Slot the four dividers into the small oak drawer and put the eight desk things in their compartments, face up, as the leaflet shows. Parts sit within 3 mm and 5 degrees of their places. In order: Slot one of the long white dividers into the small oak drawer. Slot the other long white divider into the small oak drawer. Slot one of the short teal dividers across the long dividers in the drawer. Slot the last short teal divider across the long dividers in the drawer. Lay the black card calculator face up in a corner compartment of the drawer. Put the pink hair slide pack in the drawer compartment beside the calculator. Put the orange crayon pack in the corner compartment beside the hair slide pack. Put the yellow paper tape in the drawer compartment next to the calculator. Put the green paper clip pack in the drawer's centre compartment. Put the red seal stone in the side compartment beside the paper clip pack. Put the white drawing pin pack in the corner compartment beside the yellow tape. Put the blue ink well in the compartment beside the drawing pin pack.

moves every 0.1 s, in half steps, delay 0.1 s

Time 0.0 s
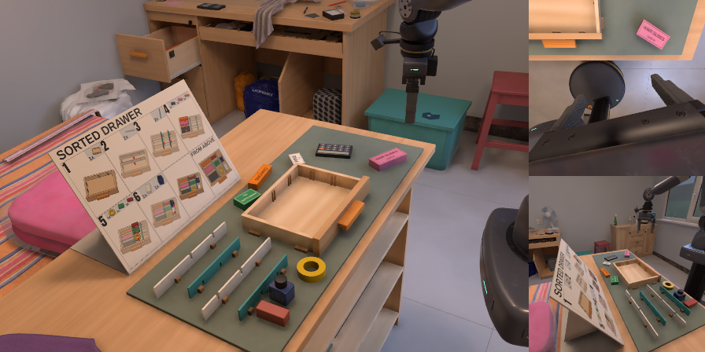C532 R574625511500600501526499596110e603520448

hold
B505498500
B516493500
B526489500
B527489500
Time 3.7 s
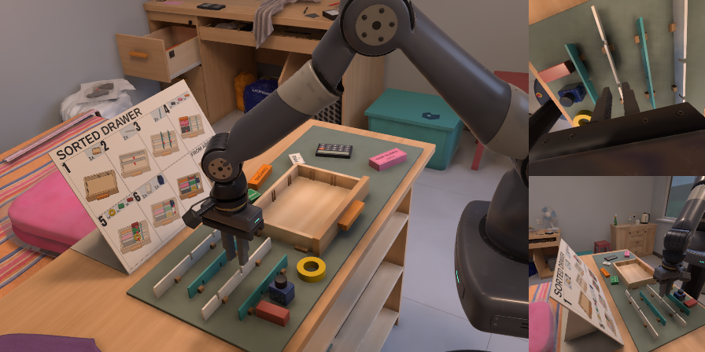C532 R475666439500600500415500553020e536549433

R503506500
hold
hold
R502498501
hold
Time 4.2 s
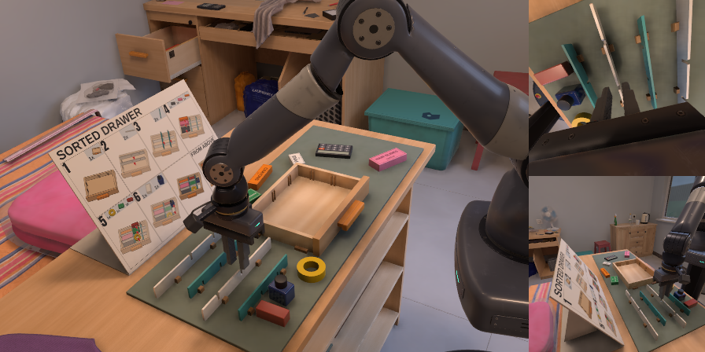C532 R475668439500600500415500553020e535550433

hold
R504498501
hold
R503496503
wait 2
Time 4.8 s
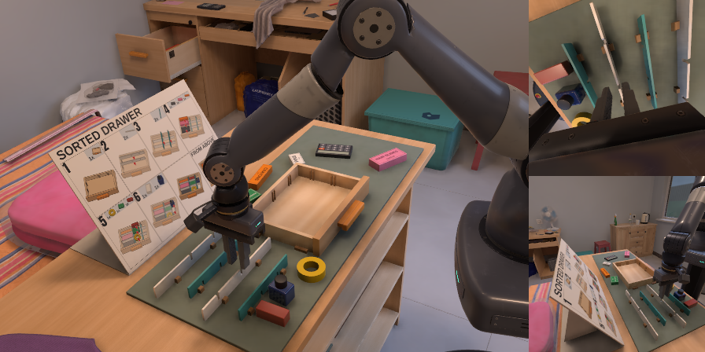C532 R475667439500600500415500553020e535550433

hold
R500504500
R500508500
R500516500
R500524500
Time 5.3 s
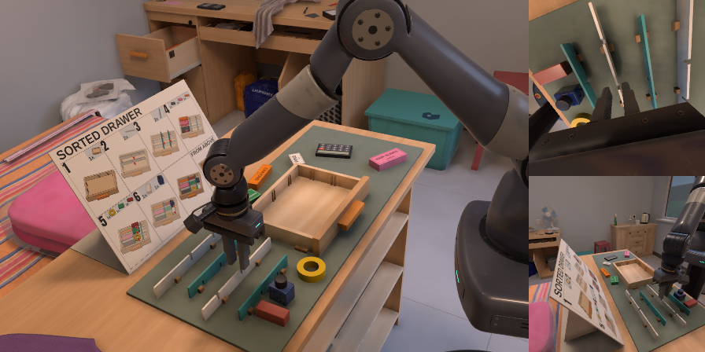C532 R475669439500600500415500553020e534552433

R500528500
R500526500
R502518501
R503510500
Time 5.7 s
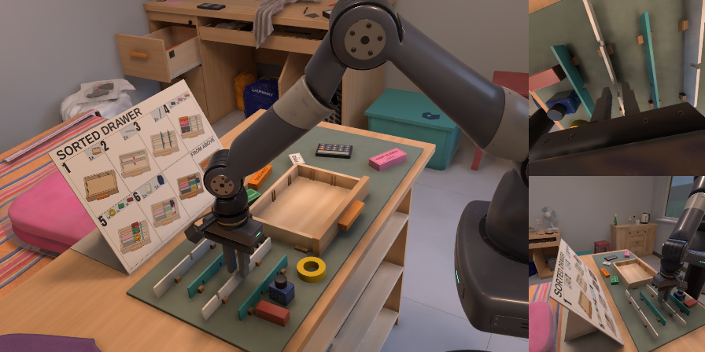C532 R475674439500600500415500553020e532555433

R503504500
hold
R502498501
R502498501502500501480
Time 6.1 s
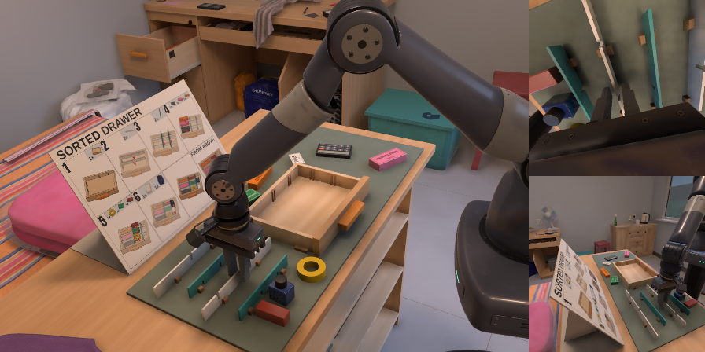C532 R475676439500600500415500553020e531556433

hold
hold
hold
hold
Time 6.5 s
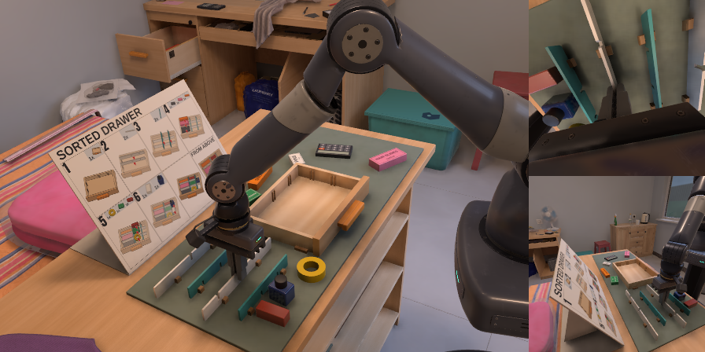C532 R475676439499600501415499553004e531555433

hold
R502490501
R502478501
R502462501
R503448500
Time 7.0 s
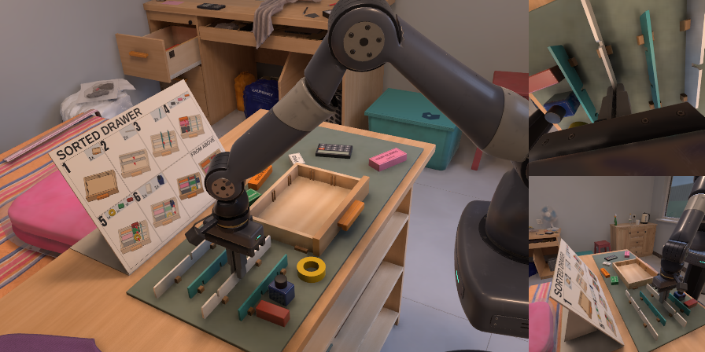C532 R475674439499600501415499553003e532554433

R503440500
R503442503500502500500
R508454509498514499500
R516470518498528499500
